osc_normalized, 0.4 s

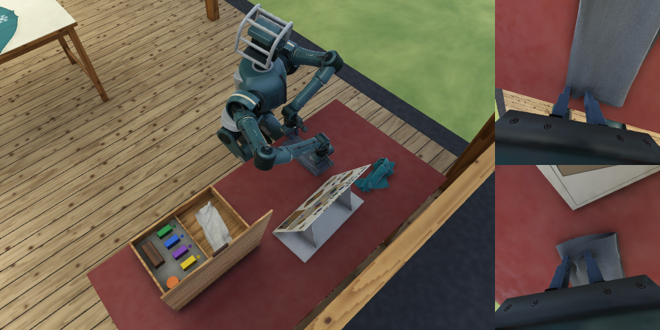R 450 -147 24, 9 19 -98, -41 -89 -21, 27. L 247 -56 22, 9 19 -98, -39 -90 -21, 27. Base. Camera 678 -1184 1485, -31 48 -82, 86 50 -3

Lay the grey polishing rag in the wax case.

[0.008, 0.019, 0.000, -0.031, 0.010, 0.000, 0.46, 0.011, 0.021, 0.002, -0.042, 0.018, -0.015, 0.46, 0.000, 0.000, 0.000]
